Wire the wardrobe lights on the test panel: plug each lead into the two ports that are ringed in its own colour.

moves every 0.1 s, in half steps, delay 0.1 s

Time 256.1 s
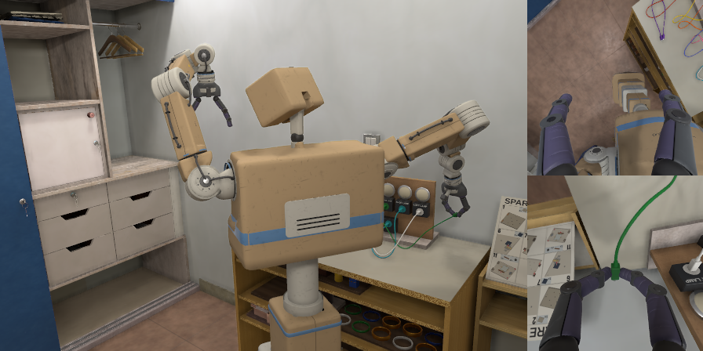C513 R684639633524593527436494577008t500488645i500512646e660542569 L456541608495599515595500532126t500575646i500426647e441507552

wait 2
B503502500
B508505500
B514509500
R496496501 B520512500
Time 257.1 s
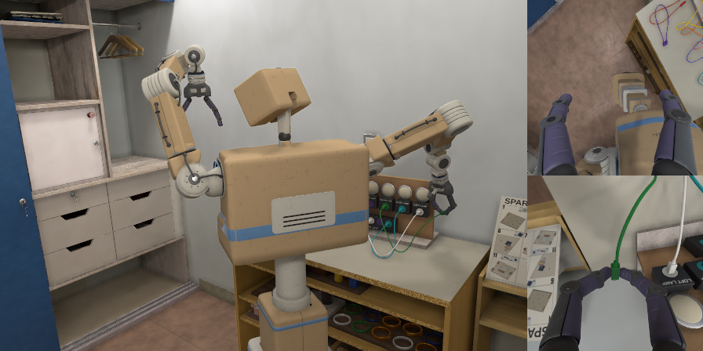C513 R672639643524593527436494577008t500488645i500512646e646542582 L444541619495599515595500532126t500575646i500426647e426507564

B543526499
B547529499
B548530500
B550531500
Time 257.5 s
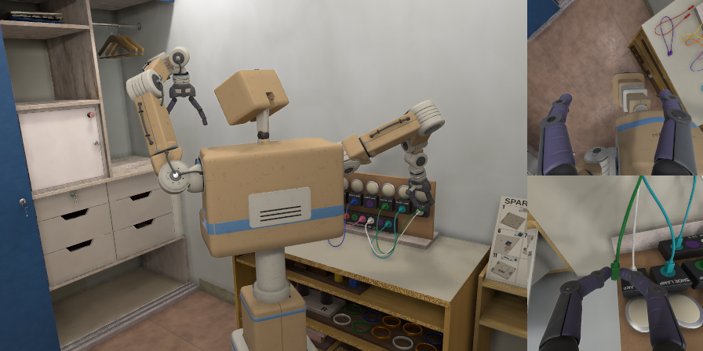C513 R652639659524593527437494577008t500488645i500512646e628542596 L424541635496599515595500532126t500575646i500426647e408507579

B552532500
B551531500
B550531500
B548530499
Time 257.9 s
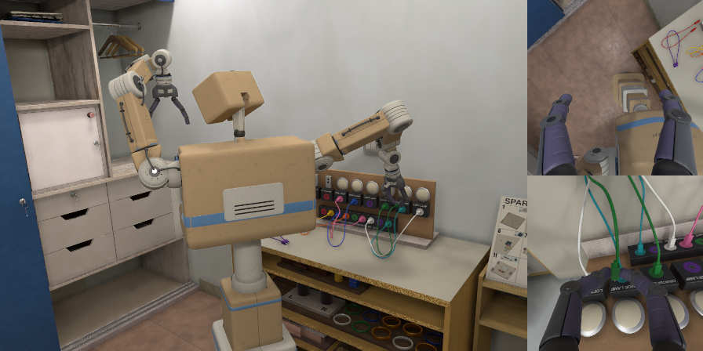C513 R635639674524593527437495577008t500488645i500512646e608542613 L407541650496599515595500532126t500575646i500426647e388507595

B546528499
B543526500
B540524500
B536522500
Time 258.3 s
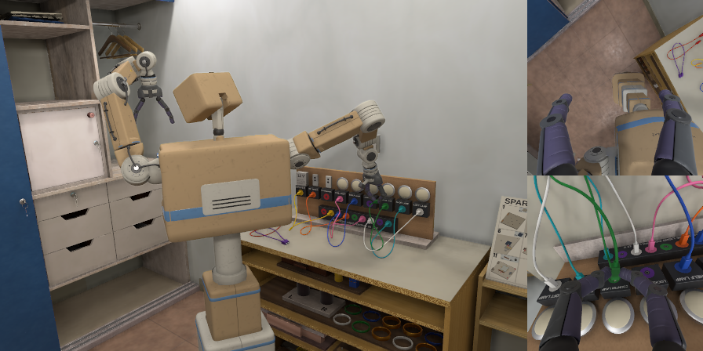C513 R617639688524593527437494577008t500488645i500512646e591542626 L389541664496599515595500532126t500575646i500426647e372507609

B531519500
B526517500
B520513500
B514509500
